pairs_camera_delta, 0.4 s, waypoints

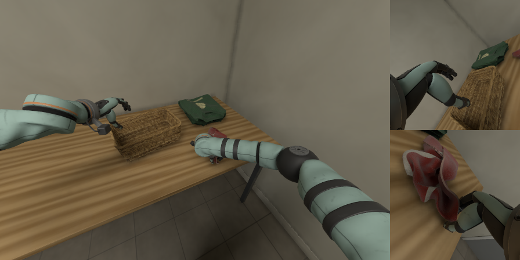R 108 155 676, 0 78 62, 81 -37 46, 29, tips 13 18 104, 18 60 105, 3 59 105. L -249 -45 460, 7 40 91, -13 91 -39, 60, tips 12 -3 104, 18 -76 105, 3 -75 105. Base. Head 0 30. Camera 563, 0 -78 -62

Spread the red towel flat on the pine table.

R: position x=-3 y=+0 z=-1 grip=-13 thumb thumb_x=+0 thumb_y=+6 thumb_z=+0 index index_x=+0 index_y=-8 index_z=+0 middle middle_x=+0 middle_y=-8 middle_z=+0 | L: rotation rx=+0.0 ry=-0.1 rz=+0.0 grip=+1 thumb thumb_x=+0 thumb_y=+0 thumb_z=+0 index index_x=+0 index_y=+0 index_z=+0 middle middle_x=+0 middle_y=+0 middle_z=+0 | base forward=+0 left=+0 turn_left=+0.0 | head pan=+0.0 tilt=+0.1
